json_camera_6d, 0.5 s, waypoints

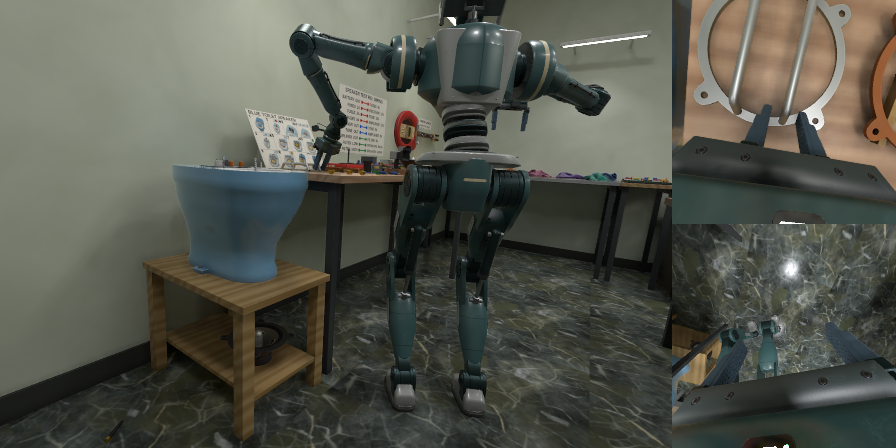R 725 -405 1419, -5 98 17, 100 6 -3, 110. L -69 -237 1406, -37 82 43, 68 -8 73, 35. Base. Camera 846, 5 -98 -18
{"right": {"position": [0.725, -0.405, 1.419], "rotation": [0.042, -0.171, 0.984, 0.998, 0.057, -0.033], "gripper": 0.110}, "left": {"position": [-0.069, -0.237, 1.406], "rotation": [-0.634, -0.566, 0.527, 0.678, -0.080, 0.730], "gripper": 0.035}, "base": [0.000, 0.000, 0.000]}

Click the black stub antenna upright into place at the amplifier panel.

{"right": {"position": [0.725, -0.405, 1.419], "rotation": [0.041, -0.172, 0.984, 0.998, 0.056, -0.032], "gripper": 0.110}, "left": {"position": [-0.050, -0.377, 1.376], "rotation": [-0.707, -0.337, 0.621, 0.683, -0.099, 0.724], "gripper": 0.035}, "base": [0.000, 0.000, 0.000]}
